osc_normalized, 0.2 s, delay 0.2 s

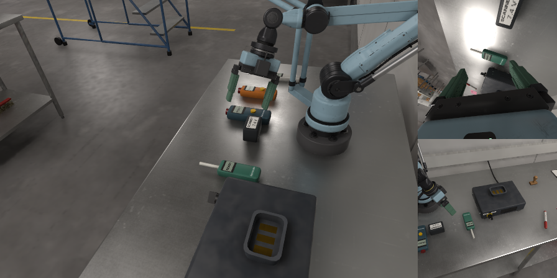R 232 -72 1043, 42 16 -89, -86 38 -34, 94. Camera 587 515 1491, -28 -71 -65, -91 42 -7

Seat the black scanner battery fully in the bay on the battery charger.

[-0.122, -0.117, -0.136, 0.128, 0.120, -0.150, -1.00]
